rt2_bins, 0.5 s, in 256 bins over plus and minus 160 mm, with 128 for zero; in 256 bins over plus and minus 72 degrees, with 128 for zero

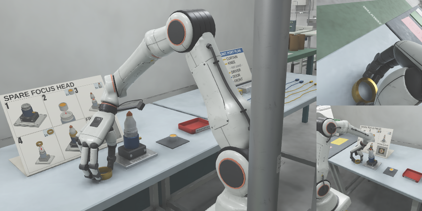R 545 87 22, 0 0 -100, -23 97 0, 50, tips 22 30 177, 33 102 178, 9 101 178, -14 61 80, -31 59 72. Base. Camera -292 634 543, 68 -67 -30, -71 -70 -5

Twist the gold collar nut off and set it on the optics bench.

0 128 128 134 128 128 128 150 127 102 134 130 143 131 128 142 131 128 128 128 128 128 128 128 128 128
